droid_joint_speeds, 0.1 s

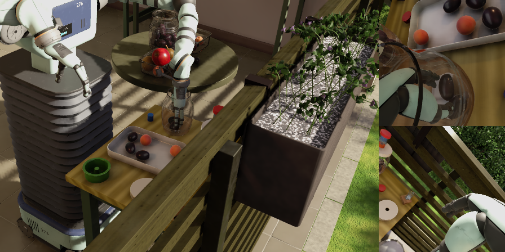R joints -4 114 25 117 116 -72 60, 431 -360 381, 0 0 -100, 100 0 0, 81, tips 13 -10 103, 18 89 104, 3 90 105. L joints 84 44 -95 92 100 -63 42, 468 110 67, -34 29 -89, -65 61 45, 50, tips 14 -38 102, 20 -102 98, 3 -100 103. Torso joints 270. Base. Camera 1127 -1040 939, -37 73 -58, 86 50 8

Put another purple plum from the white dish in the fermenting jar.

[0.00, -0.01, 0.00, 0.00, 0.00, -0.01, 0.00, 0.00, 0.000, 0.000, 0.000, 0.000, 0.000, 0.000, 0.000, 0.000, 0.000, 0.15, 0.01, -0.02, 0.01, 0.26, -0.22, 0.07, 0.38, 0.000, 0.009, 0.005, 0.000, 0.000, 0.000, 0.000, 0.000, 0.000, 0.000, 0.000, 0.000, 0.00]
